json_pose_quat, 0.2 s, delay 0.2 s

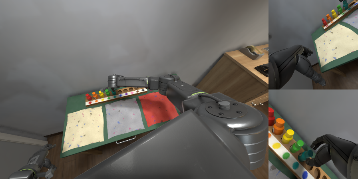R 577 -92 897, -1 0 -100, 100 -7 -1, 37, tips 13 15 104, 20 64 105, 6 64 105, -8 34 55, -18 33 49. L 300 302 937, 0 0 -100, -100 0 0, 81, tips 13 10 103, 18 -89 104, 3 -90 105, -11 -90 102, -24 -88 86. Base. Head -28 55. Camera 116 -33 1501, 51 -27 -82, -47 -88 0
{"right": {"position": [0.577, -0.092, 0.897], "rotation": [0.002, -0.731, -0.683, 0.002], "gripper": 0.037, "thumb": [0.013, 0.015, 0.104], "index": [0.020, 0.064, 0.105], "middle": [0.006, 0.064, 0.105], "ring": [-0.008, 0.034, 0.055], "little": [-0.018, 0.033, 0.049]}, "left": {"position": [0.300, 0.302, 0.937], "rotation": [0.001, 0.707, -0.707, 0.001], "gripper": 0.081, "thumb": [0.013, 0.010, 0.103], "index": [0.018, -0.089, 0.104], "middle": [0.003, -0.090, 0.105], "ring": [-0.011, -0.090, 0.102], "little": [-0.024, -0.088, 0.086]}, "base": [0.000, 0.000, 0.000], "head": [-0.490, 0.958]}

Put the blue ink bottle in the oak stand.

{"right": {"position": [0.544, -0.143, 0.936], "rotation": [0.001, -0.752, -0.659, 0.001], "gripper": 0.039, "thumb": [0.013, 0.013, 0.104], "ring": [-0.008, 0.033, 0.055]}, "head": [-0.491, 0.958]}
